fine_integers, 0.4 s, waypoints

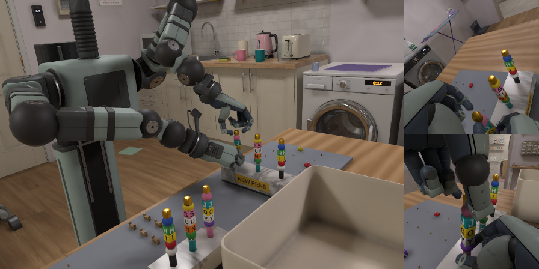R 540 107 67, -6 74 -67, 100 8 0, 0, tips 13 30 104, 13 48 105, 6 38 53, -8 36 47. L 542 109 141, 22 -14 -97, -53 -85 0, 12, tips 14 -22 91, 14 -57 92, 5 -37 62, -8 -34 56. Base. Camera 1003 -509 410, -65 69 -32, 74 67 -8
53999,10714,6663,-16456,-17795,-7366,5,1330,3006,10389,1345,4779,10482,582,3762,5285,-834,3639,4726,54208,10911,14056,29272,-8401,3829,1210,1383,-2200,9099,1449,-5662,9152,547,-3677,6246,-814,-3362,5607,0,0,0

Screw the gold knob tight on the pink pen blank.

54060,10541,6656,-16480,-17795,-7365,0,1200,3842,10134,1451,4023,10234,576,3790,5343,-833,3621,4784,54285,10741,13987,29271,-8427,3804,1211,1388,-2218,9111,1449,-5690,9161,548,-3681,6265,-817,-3346,5585,0,-3,-1
